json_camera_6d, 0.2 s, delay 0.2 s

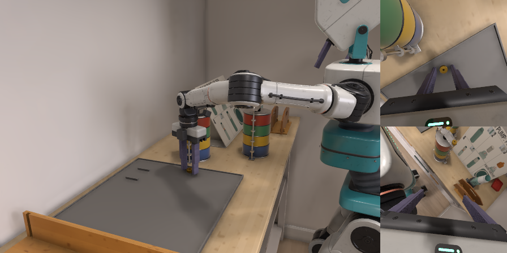R 596 -247 1355, -38 88 29, -32 -42 85, 128. L -1 154 1152, 2 95 30, 71 19 -67, 45. Base. Camera 1376, -2 -95 -30
{"right": {"position": [0.596, -0.247, 1.355], "rotation": [-0.869, -0.228, -0.439, -0.321, -0.417, 0.851], "gripper": 0.128}, "left": {"position": [-0.001, 0.154, 1.152], "rotation": [0.702, -0.228, 0.675, 0.712, 0.195, -0.675], "gripper": 0.045}, "base": [0.000, 0.000, 0.000]}

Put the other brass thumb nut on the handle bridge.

{"right": {"position": [0.596, -0.247, 1.355], "rotation": [-0.869, -0.228, -0.439, -0.321, -0.417, 0.851], "gripper": 0.128}, "left": {"position": [-0.001, 0.157, 1.154], "rotation": [0.695, -0.224, 0.683, 0.718, 0.188, -0.670], "gripper": 0.005}, "base": [0.000, 0.000, 0.000]}
